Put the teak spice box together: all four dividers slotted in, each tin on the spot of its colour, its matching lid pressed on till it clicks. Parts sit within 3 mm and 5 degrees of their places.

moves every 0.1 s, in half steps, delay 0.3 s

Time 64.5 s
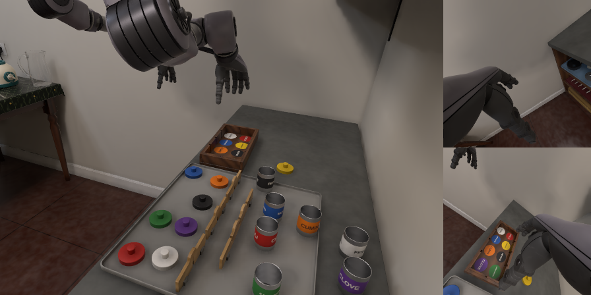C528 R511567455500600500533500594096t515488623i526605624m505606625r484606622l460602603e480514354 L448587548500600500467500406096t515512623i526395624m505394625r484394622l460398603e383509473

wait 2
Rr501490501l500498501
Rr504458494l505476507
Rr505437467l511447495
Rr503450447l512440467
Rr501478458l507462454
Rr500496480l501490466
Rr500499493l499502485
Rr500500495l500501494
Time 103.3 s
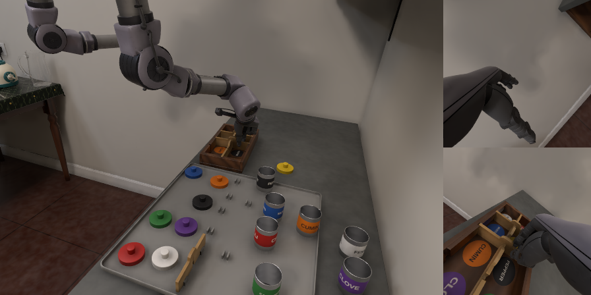C528 R527617475497600506524495597000t515539624i521553626m505553625r488543555l472540551e465537405 L429595571468589533450514414096t515512623i526395624m505394625r484394622l460398603e366536489

Rt505533483i498477489m500485492
Rt502516494i499489496m500493497
Rt500499500i500501500m500500499
Rm500500499
Rm500501500
Rt500500499i500501500m500501500
Rt500499500i500502500m500502500
Rt500495500i501506499m500506500r500499502l500499501
Rt500492500i501509499m500508500r500499505l500499504
Rt500495500i501507499r500499505l501498505
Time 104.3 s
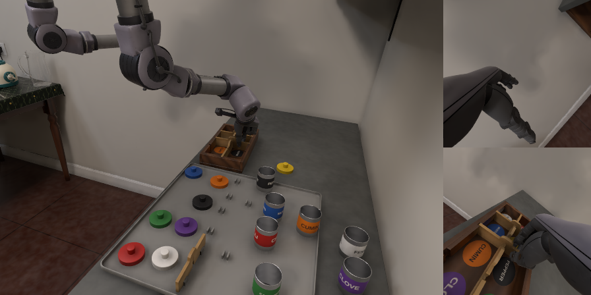C528 R527617475497600506524495597005t515536624i521556626m505555625r488543555l472540551e465537405 L429595571468589533450514414096t515512623i526395624m505394625r484394622l460398603e366536489

Ri500503500r500499505l501498506
Rr500499505l500499504
R500498498t500501501r500499505l500500503
R499478494500498500500r500499503
R497450488500496500500t500499500i500501500m500502500
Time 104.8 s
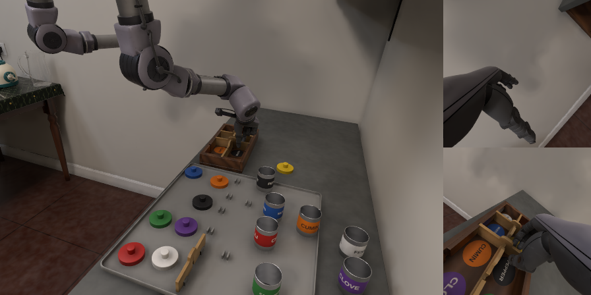C528 R527617475497600506524495597019t515529624i522564625m505563625r488541562l473537557e465537405 L429595571468589533450514414096t515512623i526395624m505394625r484394622l460398603e366536489

R492446465498488500500t500499500
R485456436498476498500
R480476412498468498500i500501500
R477494397498464500500
R476504393500462500500
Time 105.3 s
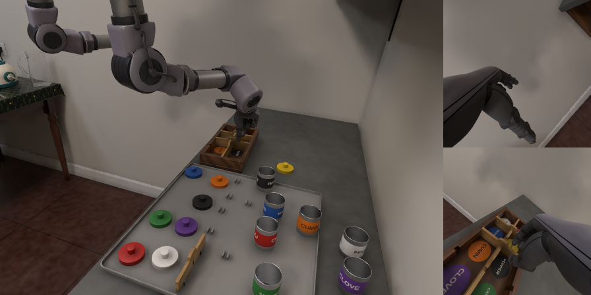C528 R525608470497600505517495598020t515529624i522564625m505565625r489540566l473538559e463538399 L429595572468589533450514414096t515512623i526395624m505394625r484394622l460398603e366536489

R476506393500462500500
R474506393498460500500
R476506393498460500500
R476504395498462500500
R476504393498462500500
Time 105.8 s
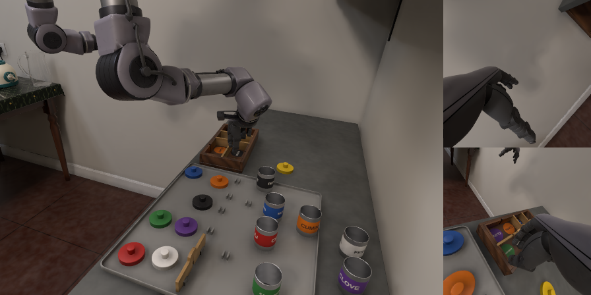C528 R519606442497600503483496598021t515529624i522565625m505565625r489540566l473538559e466534373 L429595571468589533450514414096t515512623i526395624m505394625r484394622l460398603e366536489

R477506397500462500500
R476506393500462500500
R476504393498462500500
R477504397498462500500
R476504395500462498500
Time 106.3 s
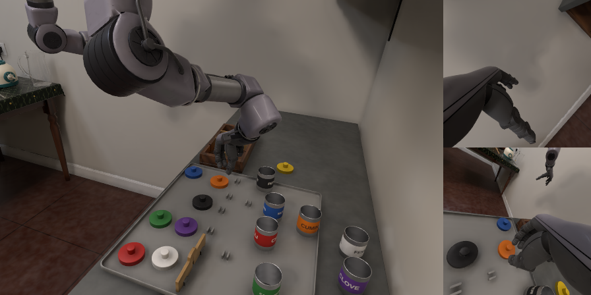C528 R513607416498600501451498587021t515529624i522565625m505565625r489540566l473538559e472523351 L429595571468589533450514414096t515512623i526395624m505394625r484394622l460398603e366536489

R474504395500464498500
R474506395500462500500
R477506397500462500500
R477504397500462498500
R474504395498462498500
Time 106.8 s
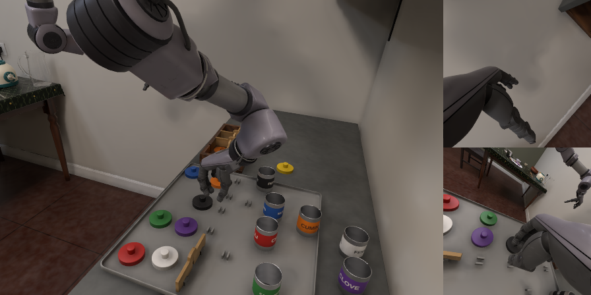C528 R505609383499600500421499561021t515529624i522565625m505565625r489540566l473538559e477510336 L429595571468589533450514414096t515512623i526395624m505394625r484394622l460398603e366536489

R478504411498468498500
R485502434500476500500
R491502461500486500500
hold
hold
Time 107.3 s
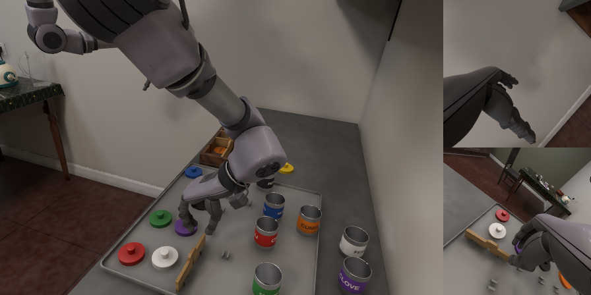C528 R499610357500600500405500532021t515529624i522565625m505565625r489540566l473538559e478500329 L429595571468589533450514414096t515512623i526395624m505394625r484394622l460398603e366536489

hold
R502514502500500500500
R502528502t500502500i500499500m500499500
R499532504t500506500i500495500m500496500
R498530502
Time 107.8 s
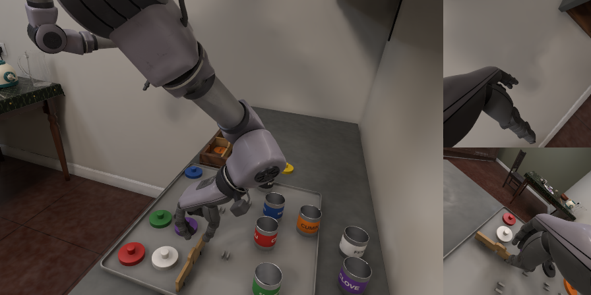C528 R498610354500600500404500528021t515529624i522565625m505565625r489540566l473538559e478499328 L429595571468589533450514414096t515512623i526395624m505394625r484394622l460398603e366536489

R500524500t500505500i500495500m500496500
R500518500t500505500i500495500m500496500
R502510500t500505500i500495500m500496500
R500504500t500505500i499495500m500496500
Rm500496500
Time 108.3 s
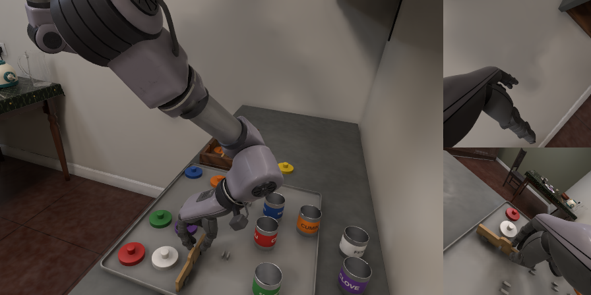C528 R498618354500600500404500528010t515535625i522560625m505561625r489540566l473538559e475508334 L429595571468589533450514414096t515512623i526395624m505394625r484394622l460398603e366536488

Rt500500499i500499499m500496500
Ri500500499m500498500
Rt502518494i499490497m500495497r500500499l500500499
R502496500t504534485i499483494m500488493r500500497l500500497
R502474502t507542477i498477490m500482489
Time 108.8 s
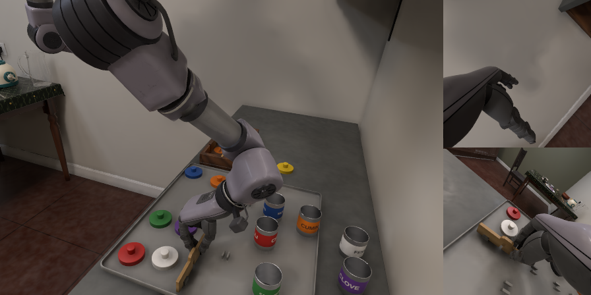C528 R498619354500600500404500528004t514537625i521556626m505555625r489540566l473538559e474509335 L429595571468589533450514414096t515512623i526395624m505394625r484394622l460398603e366536488

R502452502t507540477i498476488r500500497
R503440505500502500500r500500497l500500498
R503436514500506500500l500500498
R504440528500512500500r500500497l500500498
R507446541502518502500l500501498
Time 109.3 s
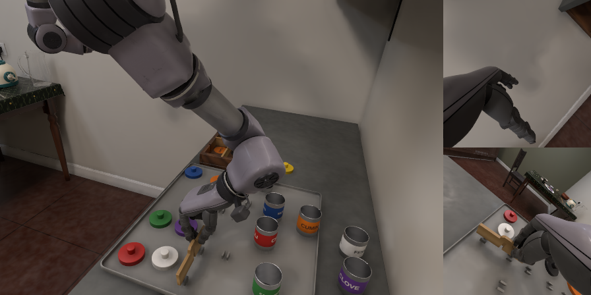C528 R499612354500600500404501529000t514541624i521556626m505555625r489540562l473538556e476503331 L429595571468589533450514414096t515512623i526395624m505394625r484394622l460398603e366536489

R514458560502524502500r500501497l500501498
R518470578500532500500
R517488584500536500500r500501498l500501498
R517500584502536502500
R519506586502534500500
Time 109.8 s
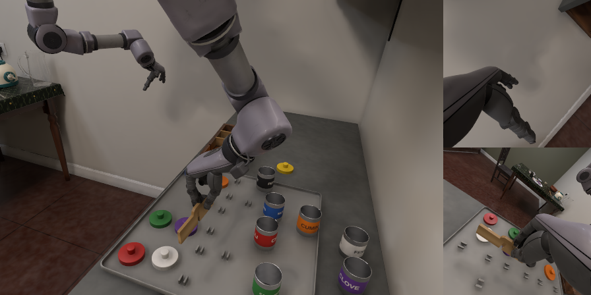C528 R501597366500600499410501544000t514541624i521556626m505555625r488541558l473539553e488486324 L429595571468589533450514414096t515512623i526395624m505394625r484394622l460398603e366536489

R520506588502536500500r500502499l500501499
R517506586500536500500
R519506584500536500500
R519508586502536498500
R517506586502534498500
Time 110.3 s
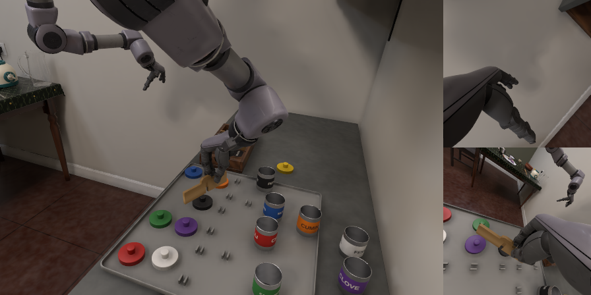C528 R506597390500600500431500572000t514541624i521556626m505555625r488543556l472540551e484496328 L429595571468589533450514414096t515512623i526395624m505394625r484394622l460398603e366536488

R517506586500536500500
R519506586500536500500
R519506586500536498500
R517506586500536498500
R517506586500536500500
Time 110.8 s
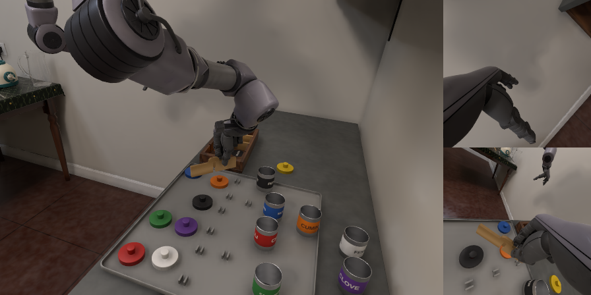C528 R511599411500600500455500590000t514541624i521556626m505555625r488543555l472540551e473514340 L429595571468589533450514414096t515512623i526395624m505394625r484394622l460398603e366536488

R517506586502536500500
R519506584500534498500
R519506584500534498500
R517506584500534498500
R517506582500534498500
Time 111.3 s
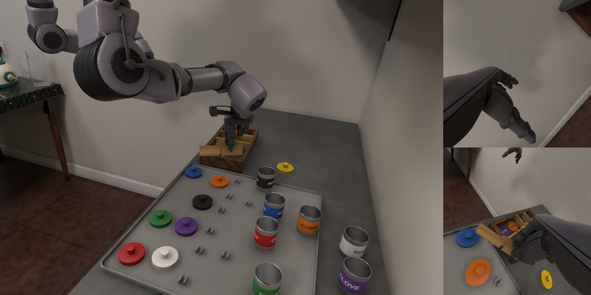C528 R517601437499600500492500600000t514541624i521556626m505555625r488543555l472540551e463530361 L429595571468589533450514414096t515512623i526395624m505394625r484394622l460398603e366536488

R513504569500528500500t508538478m500481488
R511502547500520500500
R507500523
R501500506
R500500500502500498500
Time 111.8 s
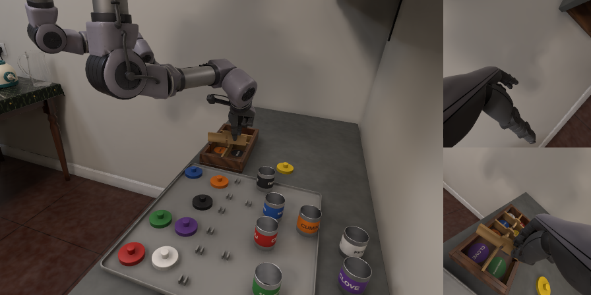C528 R521602458499600500521500598000t514541624i521556626m505555625r488543555l472540551e455537386 L429595571468589533450514414096t515512623i526395624m505394625r484394622l460398603e366536488

hold
hold
R502504498503502503500
R501508496508502506500
R503510495510502506500
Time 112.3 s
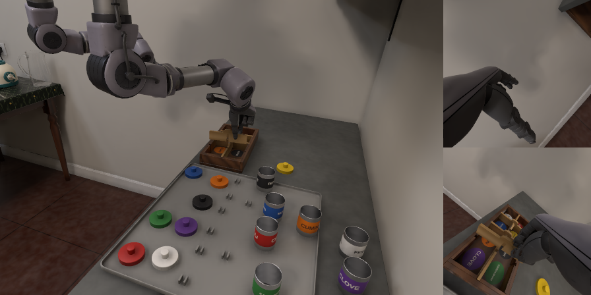C528 R521602460500600500524500597000t514541624i521556626m505555625r488543555l472540551e454538389 L429595571468589533450514414096t515512623i526395624m505394625r484394622l460398603e366536488

R502512498510502506500
R500518498505502505500
R500520498
R500514500
hold
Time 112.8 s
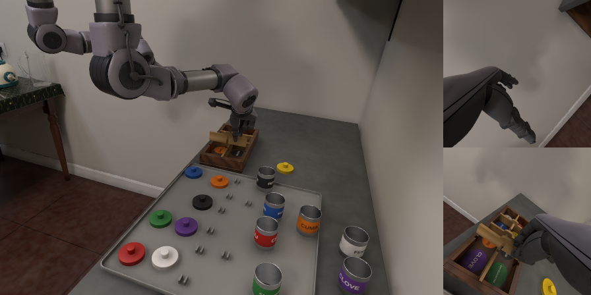C528 R522605459495600507526494596000t514541624i521556626m505555625r488543555l472540551e457537386 L429595571468589533450514414096t515512623i526395624m505394625r484394622l460398603e366536489

hold
hold
R500502500
R500506500
R500510500
R502510500
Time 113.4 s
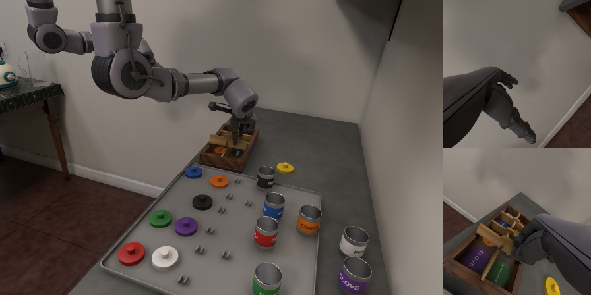C528 R522608459495600507526494596000t514541624i521556626m505555625r488543555l472540551e458537387 L429595571468589533450514414096t515512623i526395624m505394625r484394622l460398603e366536489

R502508500500500498500
R500506500499500496500
R498506500499500496500
R498504500499500496500
R498504500
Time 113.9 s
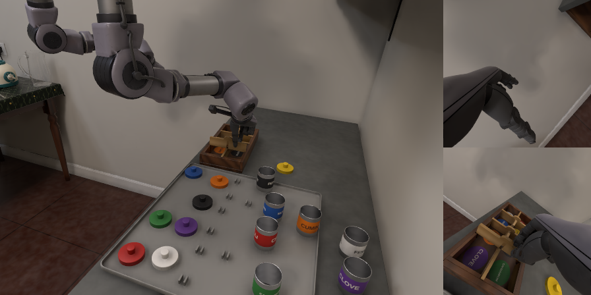C528 R522610459496600507526494596000t514541624i521556626m505555625r488543555l472540551e458537387 L429595571468589533450514414096t515512623i526395624m505394625r484394622l460398603e366536489

R500508500
R500510500
R500510500
R500512500
R500512500
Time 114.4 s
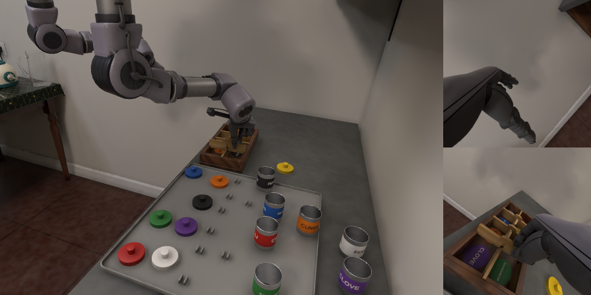C528 R522612459498600506526494596000t514541624i521556626m505555625r488543555l472540551e457537388 L429595571468589533450514414096t515512623i526395624m505394625r484394622l460398603e366536489

R500510500
R500510500
R500510500
R500510500
R500512500
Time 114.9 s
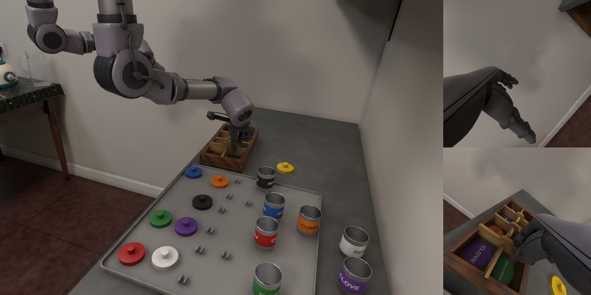C528 R522615459498600507526494596000t514541624i521556626m505555625r488543555l472540551e458538389 L429595571468589533450514414096t515512623i526395624m505394625r484394622l460398603e366536489

R500512500
R500508500
R500500500
hold
hold
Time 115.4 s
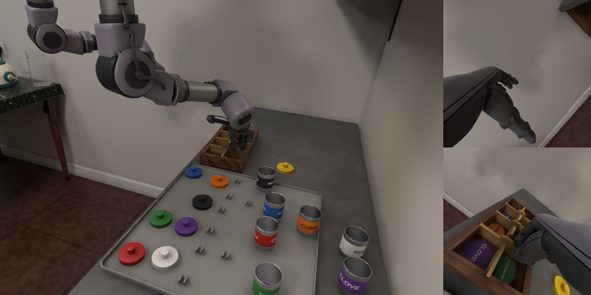C528 R522617460498600507526494596000t514541624i521555626m505555624r488543555l472540551e459538390 L429595571468589533450514414096t515512623i526395624m505394625r484394622l460398603e366536489

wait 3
Rt505528487i499482493m500487493
R500500498t501509497i500495498m500496498
Rt500499500i500501500m500501500
hold
Rt500499500
Ri500500499m500500499
Rt500497499i500503499m500503499
Rt500492500i501507499m500508500r500498503l500499503
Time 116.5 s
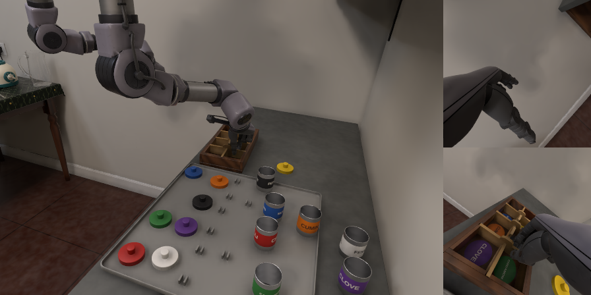C528 R522617459498600507526494596004t514539625i521558626m505557625r488543555l472540551e458538390 L429595571468589533450514414096t515512623i526395624m505394625r484394622l460398603e366536489

Rt501491500i501507500m500508501r500499505l500499504
Rt501494500i500504500m500504501r500499505l500499504
Ri500501500r500499506l500499505
Ri500499500m500498500r500499505
R500492500r500499504l500499504
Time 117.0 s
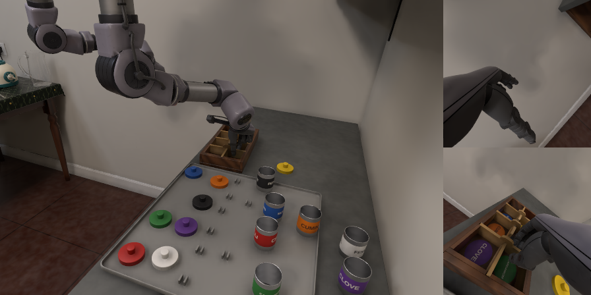C528 R522617459498600506526494596019t515531624i522564625m505565625r488542559l472539554e458538390 L429595571468589533450514414096t515512623i526395624m505394625r484394622l460398603e366536489

R502468498l500499502
R506444488498504498500t500497500i500503500m500503500r500499501
R515436468498512498500t500494500i501506500m500507500
R526440445500520500500t500491500i501509500m500510500
R539464426498526500500t500489500i501510500m500511500
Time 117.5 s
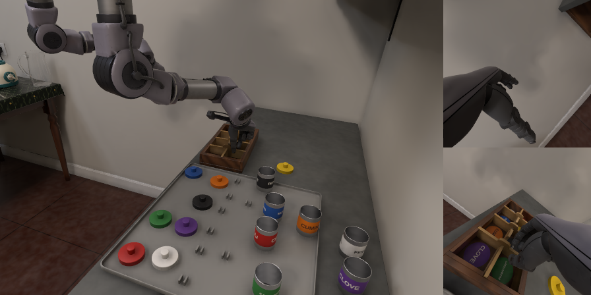C528 R522612459498600506526494596019t515530624i522564625m505563625r489541565l473538559e458538389 L429595571468589533450514414096t515512623i526395624m505394625r484394622l460398603e366536489

R544486414498532500500t500489500i501511500m500511500
R547498409498534500500t500489500i501511500m500511500
R547504407498534498500t500491500i501508500m500508500
R547506409498534498500
R545506410498534500500
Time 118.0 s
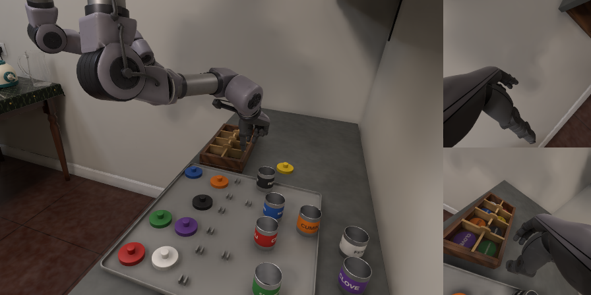C528 R531602441500600505548496588048t515516624i523578625m505579625r489540566l473538559e458534372 L429595571468589533450514414096t515512623i526395624m505394625r484394622l460398603e366536489

R547504409498532500500
R547504409498532498500
R545504410496534499500
R545504410496534501500
R547504409498534500500
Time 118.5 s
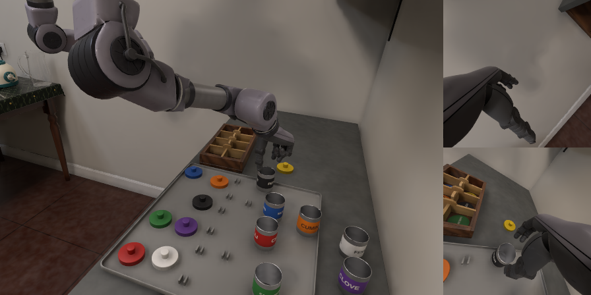C528 R544603415501600503573497569061t515509624i524584625m505585625r489540566l473538559e465526354 L429595571468589533450514414096t515512623i526395624m505394625r484394622l460398603e366536489

R547504407498534500500
R545504410498534500500
R545504416498532498500
R536504432498526498500
R522504454498518500500
